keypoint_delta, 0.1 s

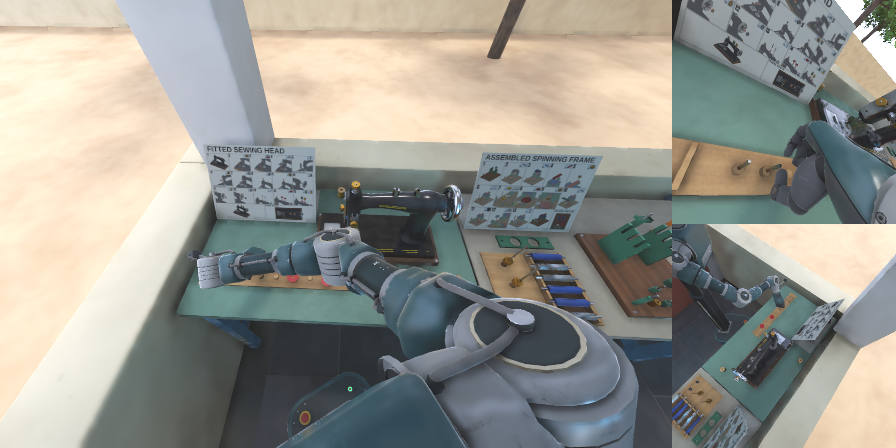R -263 723 351, 1 100 0, 42 0 91, 10, tips 18 29 106, 18 65 108, 6 43 74, -10 40 66, -22 39 60. Base. Head -27 53. Camera 792, 0 80 60, 100 0 0

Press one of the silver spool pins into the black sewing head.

R500500500499501496503501504t500500500i500500500m500500500r500501500l500500500 B500500500
